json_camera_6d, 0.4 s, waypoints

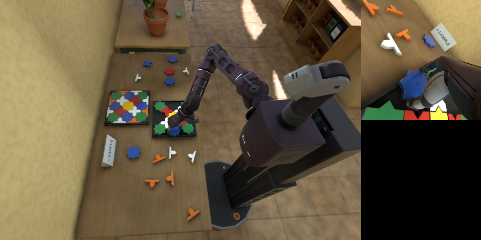R -35 56 1071, -6 53 84, -90 34 -28, 38, tips 13 5 105, 13 73 105, 6 38 53, -9 36 47, -18 35 43. Base. Camera 979, 6 -53 -85
{"arm": {"position": [-0.035, 0.056, 1.071], "rotation": [0.437, 0.775, -0.457, -0.897, 0.341, -0.281], "gripper": 0.038, "thumb": [0.013, 0.005, 0.105], "index": [0.013, 0.073, 0.105], "middle": [0.006, 0.038, 0.053], "ring": [-0.009, 0.036, 0.047], "little": [-0.018, 0.035, 0.043]}, "base": [0.000, 0.000, 0.000]}

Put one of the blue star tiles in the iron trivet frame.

{"arm": {"position": [-0.036, 0.045, 1.080], "rotation": [0.437, 0.775, -0.457, -0.897, 0.341, -0.281], "gripper": 0.023, "thumb": [0.014, 0.026, 0.103], "index": [0.015, 0.053, 0.103], "middle": [0.006, 0.038, 0.053], "ring": [-0.009, 0.036, 0.047], "little": [-0.018, 0.035, 0.043]}, "base": [0.000, 0.000, 0.000]}
